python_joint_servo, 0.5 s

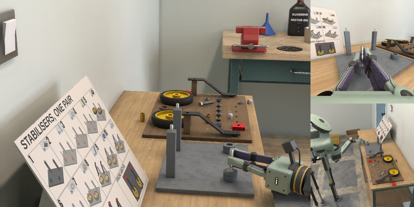R joints -100 44 57 99 61 68 59, 681 300 68, 81 -58 2, -58 -81 -1, 9. Torso joints 580. Base. Camera 859 1385 551, 2 -95 -30, -100 -2 0
arm.servo_j([-1.746, 0.760, 0.986, 1.726, 1.059, 1.186, 1.030])
arm.gripper.move(0.009)
torso.move(0.580)
base.move(0.000, 0.000, 0.000)

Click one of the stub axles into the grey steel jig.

arm.servo_j([-1.745, 0.786, 0.984, 1.734, 1.064, 1.193, 0.998])
arm.gripper.move(0.000)
